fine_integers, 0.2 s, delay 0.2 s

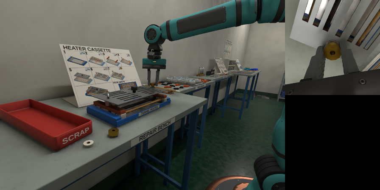R 490 341 96, 0 0 -100, 40 92 0, 27. Camera -136 673 217, 89 -39 -25, -40 -92 3
48991,34138,9588,-6362,-30750,17,2688

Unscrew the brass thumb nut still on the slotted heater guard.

48959,34150,9659,9460,-29929,39,0
